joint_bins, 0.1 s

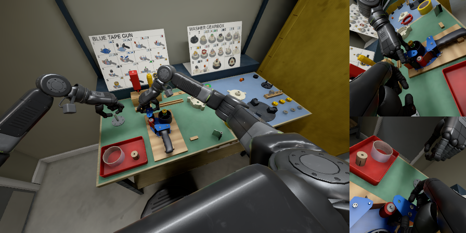R joints 59 27 -53 82 86 -77 -41, 496 -63 103, -4 3 -100, 10 99 2, 18, tips 17 23 106, 17 69 108, 6 45 64, -10 42 58, -22 41 52. L joints 69 36 -61 90 92 -74 -32, 491 93 157, 0 0 -100, -18 98 0, 3, tips 18 -34 107, 18 -61 108, 6 -44 74, -10 -40 66, -22 -39 59. Torso joints 351. Base. Head -22 51. Camera 68 -28 578, 58 -24 -78, -38 -93 0

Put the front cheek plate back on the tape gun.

128 128 128 128 128 128 128 40 128 128 128 128 128 128 128 128 128 128 128 128 128 128 128 128 128 128 128 128 128 128 9 128 128 128 128 128 128 128 128 128 128 128 128 128 128 128 128 128 128 128 128 128
